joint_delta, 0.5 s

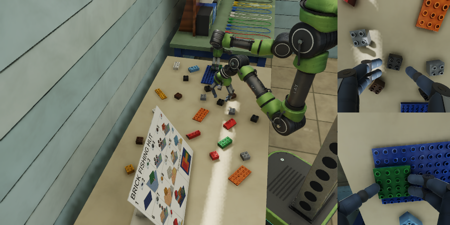R joints -22 40 52 -38 -85 -98, 684 -46 763, -1 2 -100, -51 86 3, 47, tips 0 -32 129, 12 32 131, -12 32 131. L joints -11 -7 122 -20 -82 -148, 455 181 789, -1 -3 -100, 92 40 -2, 45, tips 0 32 145, 12 -31 147, -12 -31 147. Torso joints 540. Base. Camera -234 1116 1724, 57 -47 -67, -66 -75 -4

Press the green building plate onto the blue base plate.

R500500499500500500485t500506499i500494498m500494498 L505487504531541425501t500500500i500500500m500500500 B500500500
